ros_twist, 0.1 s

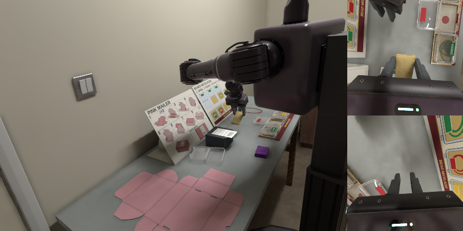R 510 -306 81, 0 0 -100, 100 -8 0, 24. L 417 -195 127, 9 -37 -92, -97 -26 0, 46. Base. Camera -289 784 605, 76 -55 -36, -62 -78 -11

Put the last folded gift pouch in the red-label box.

right_twist: {linear: {x: -0.005, y: -0.008, z: 0.000}, angular: {x: 0.00, y: 0.00, z: 0.00}}
right_gripper: {position: 0.024}
left_twist: {linear: {x: -0.005, y: -0.009, z: 0.001}, angular: {x: 0.00, y: 0.00, z: 0.00}}
left_gripper: {position: 0.043}
cmd_vel: {linear: {x: -0.071, y: -0.157}, angular: {z: -0.01}}
